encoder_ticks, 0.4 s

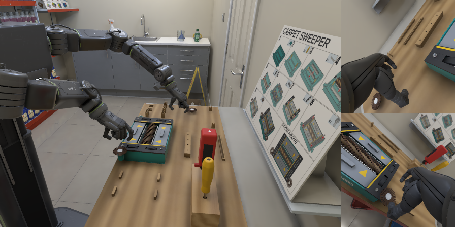R joints 89 10 -113 113 40 -74 106, 430 70 111, 0 2 -100, 98 22 1, 37, tips 13 5 96, 13 74 96, 5 36 62, -8 34 55, -18 32 49. L joints 82 74 -110 86 82 -26 12, 532 451 72, -1 -1 -100, -99 11 1, 38, tips 13 -5 96, 13 -74 96, 6 -36 62, -9 -34 56, -18 -33 50. Torso joints 811. Base. Camera 826 -499 548, -30 85 -44, 94 34 1
3062,2166,764,3335,2506,1207,3250,37,13,5,96,13,74,96,5,36,62,-8,34,55,-18,32,49,2979,2893,800,3026,2981,1753,2183,38,13,-5,96,13,-74,96,6,-36,62,-9,-34,56,-18,-33,50,811,0,0,2048

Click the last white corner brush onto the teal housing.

3070,2155,760,3328,2519,1197,3243,37,13,6,95,13,73,96,5,37,63,-8,34,55,-18,32,50,2934,2826,827,2835,2773,1679,2637,38,13,-5,96,13,-73,97,6,-36,62,-9,-34,55,-18,-33,50,811,0,0,2048
